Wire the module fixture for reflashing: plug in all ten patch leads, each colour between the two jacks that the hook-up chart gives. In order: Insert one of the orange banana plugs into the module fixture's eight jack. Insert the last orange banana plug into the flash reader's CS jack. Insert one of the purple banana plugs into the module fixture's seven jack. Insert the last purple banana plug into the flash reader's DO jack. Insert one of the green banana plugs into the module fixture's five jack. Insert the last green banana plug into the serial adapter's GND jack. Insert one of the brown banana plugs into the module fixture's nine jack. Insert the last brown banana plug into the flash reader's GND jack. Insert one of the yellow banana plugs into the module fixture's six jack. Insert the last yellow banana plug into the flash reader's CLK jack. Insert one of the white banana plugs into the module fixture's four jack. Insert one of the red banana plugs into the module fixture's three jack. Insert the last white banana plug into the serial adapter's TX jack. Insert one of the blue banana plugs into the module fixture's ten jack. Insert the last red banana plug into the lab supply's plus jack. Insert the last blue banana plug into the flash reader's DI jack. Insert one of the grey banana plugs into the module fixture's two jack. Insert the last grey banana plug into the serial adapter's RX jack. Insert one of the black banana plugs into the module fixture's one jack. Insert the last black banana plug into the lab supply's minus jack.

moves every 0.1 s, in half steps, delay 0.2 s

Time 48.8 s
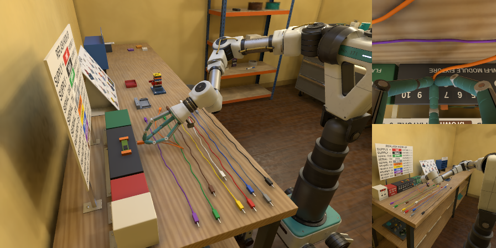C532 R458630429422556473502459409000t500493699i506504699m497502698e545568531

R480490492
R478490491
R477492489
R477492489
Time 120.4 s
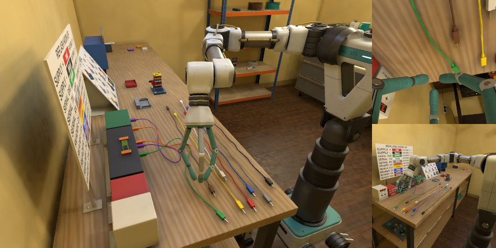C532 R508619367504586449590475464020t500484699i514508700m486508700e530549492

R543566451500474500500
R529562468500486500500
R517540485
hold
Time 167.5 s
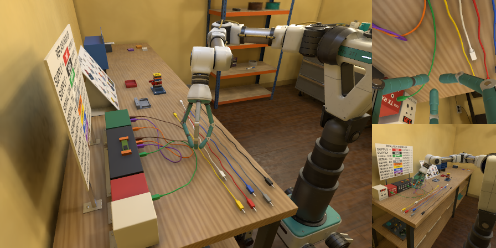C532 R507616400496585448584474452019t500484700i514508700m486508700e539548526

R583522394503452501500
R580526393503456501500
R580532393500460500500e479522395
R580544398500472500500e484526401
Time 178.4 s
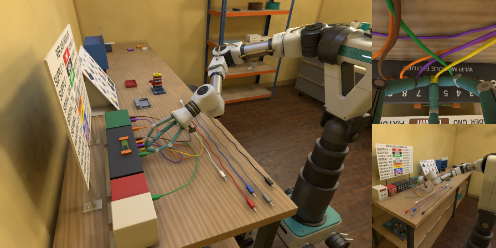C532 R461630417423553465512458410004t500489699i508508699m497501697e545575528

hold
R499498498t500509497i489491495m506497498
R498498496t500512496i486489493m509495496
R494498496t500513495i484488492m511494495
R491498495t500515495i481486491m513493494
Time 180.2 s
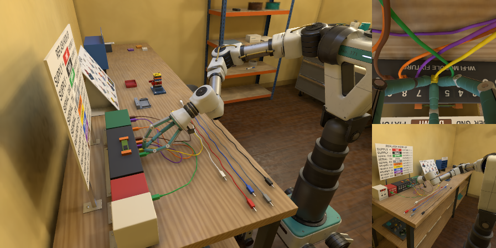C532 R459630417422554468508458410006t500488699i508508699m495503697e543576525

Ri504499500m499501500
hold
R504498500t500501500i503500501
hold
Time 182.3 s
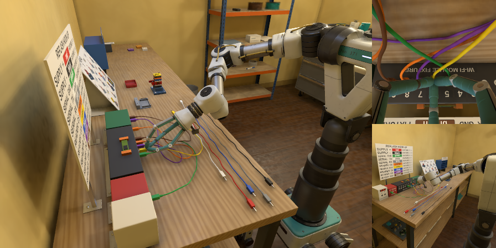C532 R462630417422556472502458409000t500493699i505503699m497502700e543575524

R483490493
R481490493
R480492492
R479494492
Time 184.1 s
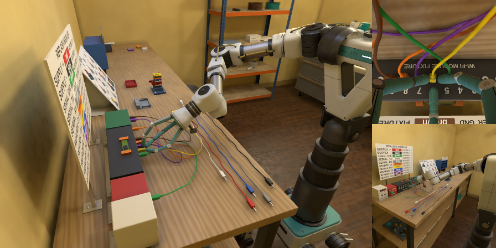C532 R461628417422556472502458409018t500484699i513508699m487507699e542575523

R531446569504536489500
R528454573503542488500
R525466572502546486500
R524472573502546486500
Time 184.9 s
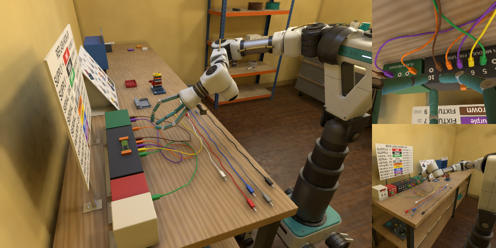C532 R468616439423564501466461414020t500483699i514508699m486508699e542568527

R517490578498546486500
R517494578496546487500
R515498579496548487500
R515500579496548487500
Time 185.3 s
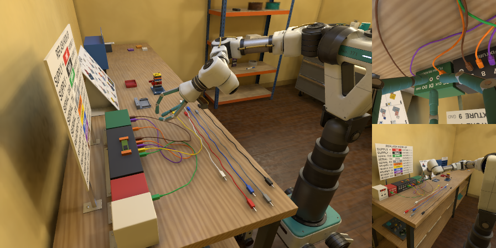C532 R472615453432570519442464427020t500483699i514508699m486508699e542566527

R515502579494548487500
R514504580494548487500
R514508580492548488500
R515510582492546488500e515494526
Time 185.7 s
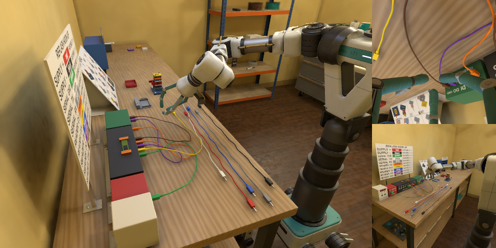C532 R475615467444576534423467445020t500483699i514508699m486508699e543566529

R513514583491546491500e516494530
R512516581489546492500e515482531
R512522581489546492500e515478533
R512528581489546492500e518480533
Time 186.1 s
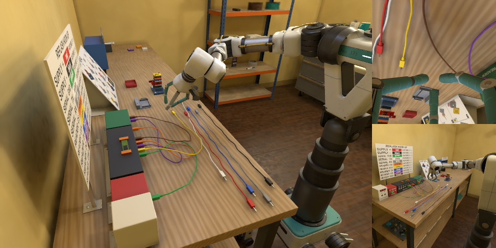C532 R477618481459581542410471469020t500483699i514508699m486508699e545566533

R514542584490540494500e528496540
R515558583491532495500e534506544
R513564565
R511558541
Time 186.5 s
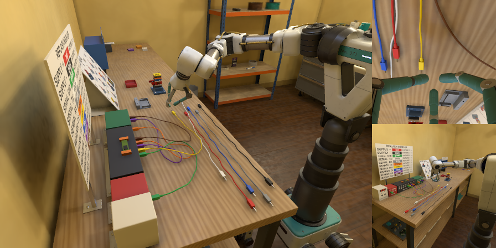C532 R480623494474585546404474494020t500483699i514508699m486508699e548563538

R507538519
hold
R503504501500500500500
hold
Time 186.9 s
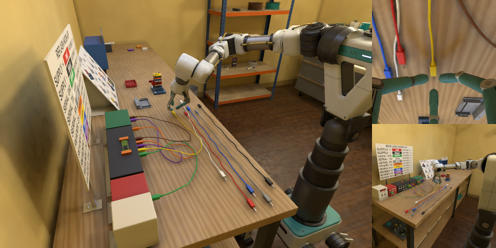C532 R482633503479586546403475503020t500483699i514508699m486508699e552565543

hold
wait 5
R504504498500498500500
R504512498
R504520498498498501500
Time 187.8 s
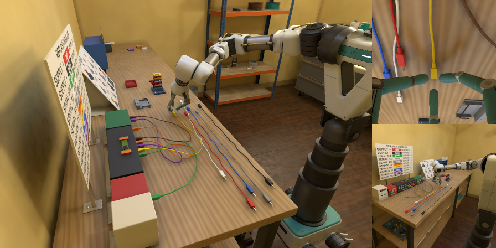C532 R482634503479586546403475503020t500483699i514508699m486508699e552565543

R504524498498498501500
R502522499
R502518499
hold
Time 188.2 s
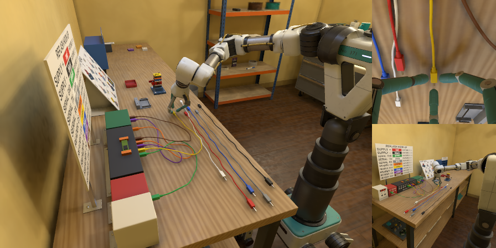C532 R482637503479587545403475502020t500483699i514508699m486508699e553566543

hold
hold
R504498498
hold
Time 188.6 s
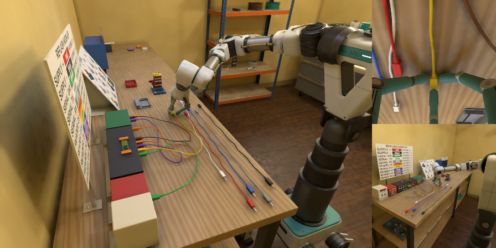C532 R482639503478587545403475502020t500483699i514508699m486508699e553567543

hold
R502498499t500505500i496498500m504498500
R502500499
Rt500505500i496498500
Rt500499500i499500500m504498500
Rt500499500i501500500
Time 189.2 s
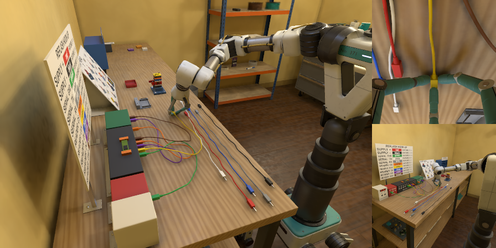C532 R482640503478587545403475502013t500487700i512507700m489506699e553567543

Rm504498500
Rt500504499i496497499m503498499
Rt500508497i490494496m509495496
hold
R504500498
Ri492494497m506497498
R504498498i492493497
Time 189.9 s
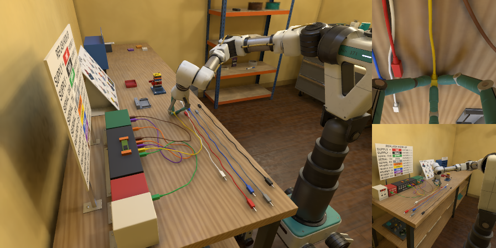C532 R482639503478587545403475502009t500489699i510507699m492505698e553567543

R503478496500498500500m505497499
R502456495500494500500
R501434488503482501500t500507498i491492496
R499424483504468503500t500508497i490490495
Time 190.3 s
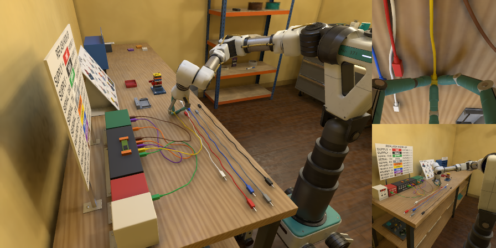C532 R482638503478587545403475501006t500489699i510507699m495503697e553567543

R498426477506458504500
R496434473507454506500
R494442465507454506500t500508498i491489495
R490448460507452506500e506478513
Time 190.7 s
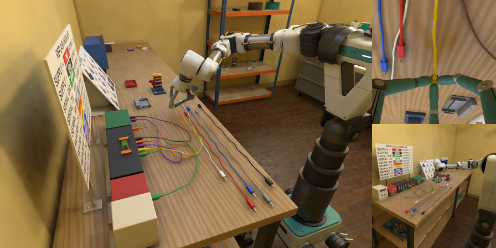C532 R481627500469585542405474484006t500489698i510507699m495503697e554564545

R487456455507452506500
R484462452505452506500i491489495m501500500
R482470449503452507500
R480474448504452509500
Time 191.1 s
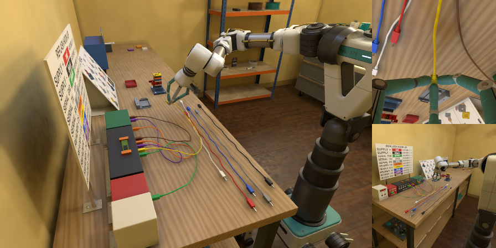C532 R478619493456583535413472459006t500489699i510506699m496503697e555561547

R477482447504452509500
R473488448504452509500t500509497i490488495m500500501
R471496449502452508500
R470502450502450508500
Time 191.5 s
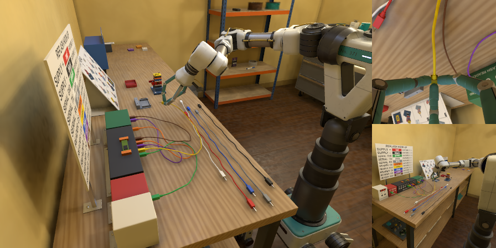C532 R473616484445580524429470437006t500489699i510506699m495503697e555560548

R468506451502450508500
R466510452500450509500
R465516455500452509500
R462520458500452509500
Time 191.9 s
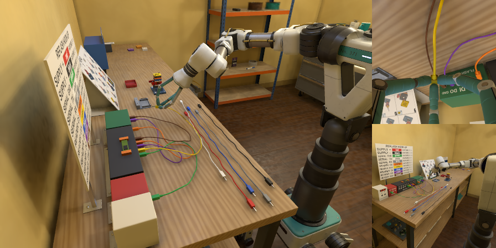C532 R467616476437577509450468420006t500489699i510506699m495503698e556560549

R460526463500452509500t501511496i489487494m501499499
R457528465498452510500t501510497i490488495m499500500e512502512
R451538466497454508500t501510496i489487494m500500499e504504503
R446544466497458508500t501511496i488486493m502499499
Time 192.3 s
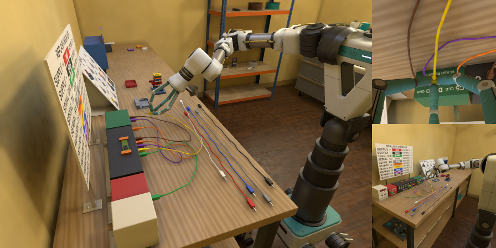C532 R460620468434575492474467409006t500489699i510506699m495503698e558562550

R448546469498472505500t501512495i486485492m504498498
R455540475t501512496i487485493m504497499
R472526482499494503500t501510497i490487494m501499500
Rt501508498i492489496m499500501
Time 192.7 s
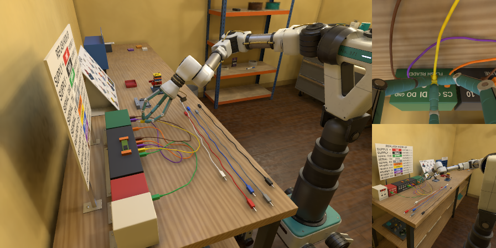C532 R451627462435572477494465406005t500489698i510506699m495503697e557563549

Rt501508497i491489495
Rt501510496i490488494
hold
hold
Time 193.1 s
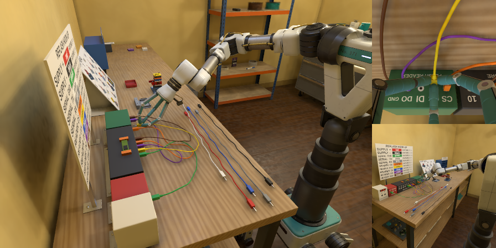C532 R449630460434572476496465406006t500489699i510506699m495503698e555565547

R499496498502500495500t501509497i490488495
R496496497505500491500
R494494496504500489500
R494494496505498491500
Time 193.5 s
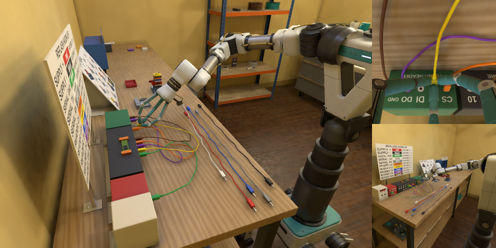C532 R448630460435572476496465406006t500489698i510506699m494503698e555565547

R492496497
R491496495501500497500
R491498495
R493496494
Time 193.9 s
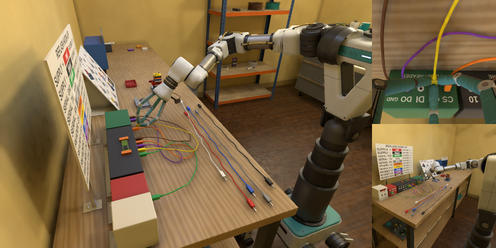C532 R447630460439576477495467406006t500489698i510506699m494503698e553563544

hold
hold
hold
R502498499498500510500t501510496i487486493m502499499
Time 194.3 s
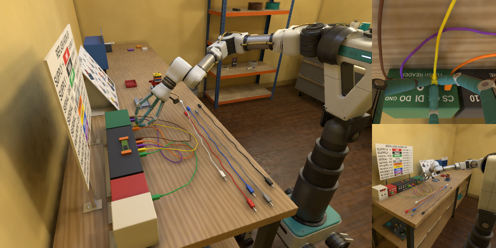C532 R446630459439576477494467406006t500489698i510506699m494503698e552563543

R502500499493500519500t501513495i485484492m506497498
R501502497492500521500t501511496i487486493m502500499
R496500497493500519500t501513496i485484492m504499499
R492498493t501515495i482483491m505497498
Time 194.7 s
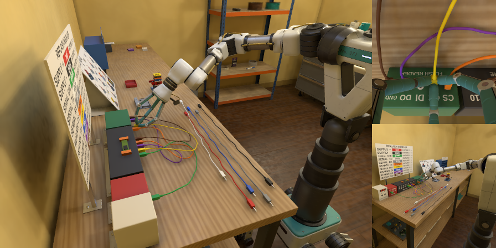C532 R445630460435572476496465406005t500489698i510506699m496503698e553564544

R488498493t501516494i480481489m507496497
R489496492t501518493i478480488m509495496
Rt501519492i477479487
Rt501519492i478480487
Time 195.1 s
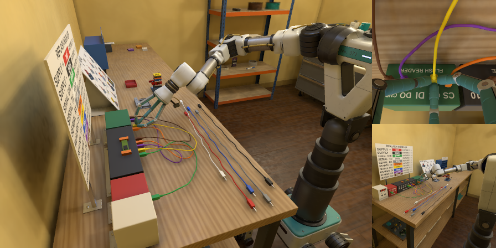C532 R444630459431568475498463407004t500489698i510505699m498502697e554567545

Rt501518493i479480488m507496497
hold
hold
R504500498498500505500t501509497i489490495m503498499
R511500499496500511500t500500499i499500500m500500501
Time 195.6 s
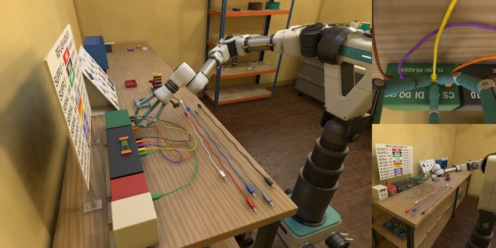C532 R444630459431567475498463407003t500489698i510505699m498501697e554567545

R517502503494502516500t500499500i501500500m499501500
R524502504493502519500i501500500
R527504505493502517500
R523502502493502514500
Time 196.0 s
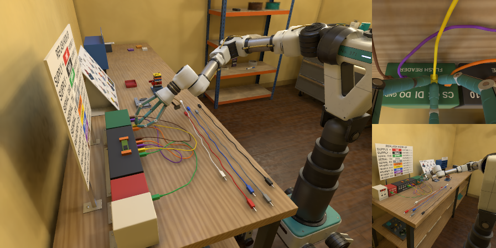C532 R445630459427563474500461408006t500487698i511507699m497502697e556569546

R516502501
R510498498498500505500t500499500m494503501
Rt500499501i502500500m492504502
R504496498t500498501i502501501m493504502
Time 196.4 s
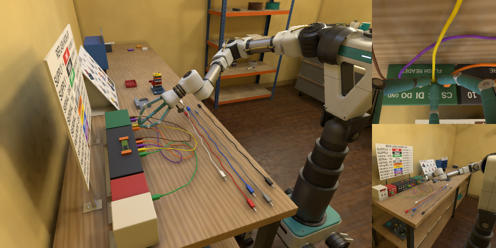C532 R447630460422557473502459409006t500488698i511506699m497502697e559572549

Ri503501501
Rm498501501
Ri501501501
Rt500504500i496498500m503498500
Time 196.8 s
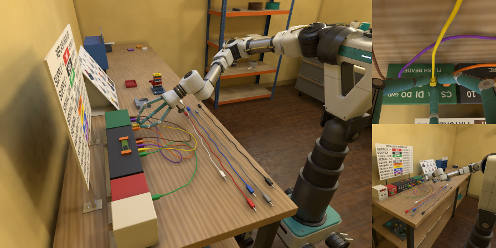C532 R447630460422556472502458409014t500486699i512507699m489507699e560572549

Rm504498500
Ri495497500m504498500
R502498499t500504500i496498500m504498500
Ri496498500m504498500
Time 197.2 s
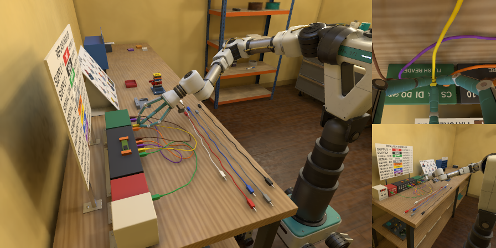C532 R448630460422556472502458409007t500490699i509505699m491505699e560572549

Rt500499500i495497500m504498500
Ri500499500m504498500
Rt500498500m504497500
Rm505497500
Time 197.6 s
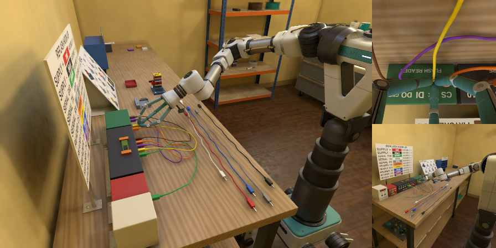C532 R448630460422556472502458409002t500490699i506504700m495503700e560572549

Rm505497499
Rt500504499i493496497m506497497
Rt500507498i488494495m510495495
R501498497t500506498i489495496m509496496
R498496496t500505498i489495496m509495496
R494494496t500506498i488494495m511494495
R490492494t500507497i487493494m513494494
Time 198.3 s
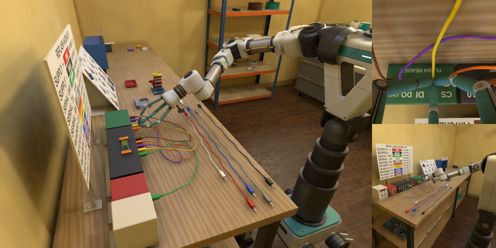C532 R448630460422556472502458409000t500492699i506502699m497501700e560572549

R488492493t500500501i499501500m501501500
R485490492t500499501i497501500m502500500
R483490493t500505499i491498497m507495497e489494490
R480490492i490497497m509494496
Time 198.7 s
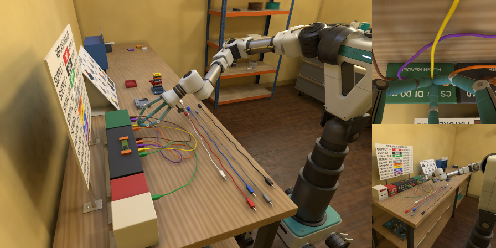C532 R447630459422557472502459409000t500491699i506500699m499501699e559572549

R480492490t500507498m508495496
R480494490
R485494492
hold
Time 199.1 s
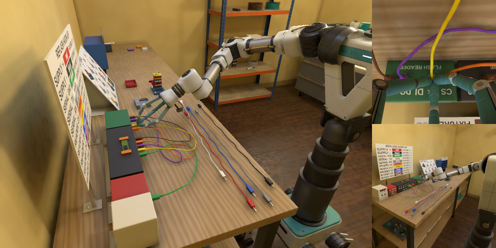C532 R445629459422557473502459409000t500490699i507501699m500500699e558571548

hold
R494494496t500506498m506496497
R502496499t500503499i494500498m501499499
R506496499t500498500i502505499m492505500
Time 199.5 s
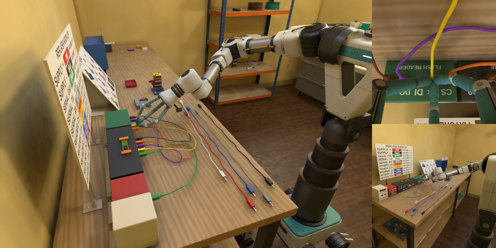C532 R445629459423557473501459409000t500490699i507501699m500500699e557571547

R510494502t500494501i507507500m486508501
R517478507t500493501i508507501
R526460517500504500500t500494501
R536444534501514497500t500499500
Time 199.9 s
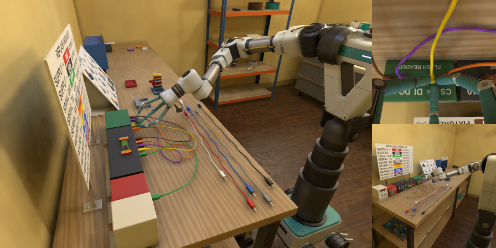C532 R446629459422557473502459409013t500486699i511506699m490506699e558571548

R545440547502526495500
R548446555502536490500
R547456557503544488500
R545468556503546488500
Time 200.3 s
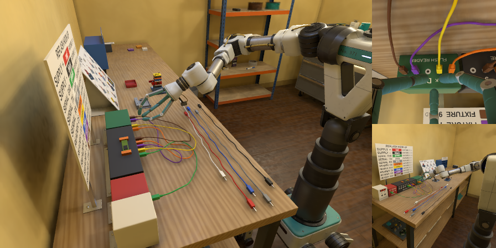C532 R451621465421558479494459409020t500483700i514508700m486508700e561568552

R543474557503548488500
R541480558500548487500
R539482559500548487500
R539486559500548487500e491488495
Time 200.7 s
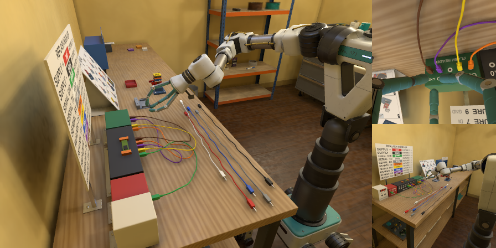C532 R458617476423563499469461414020t500483700i514509700m486508700e562565553

R539488559498546487500
R538488562498548487500
R538492562496548487500
R536494562496548487500
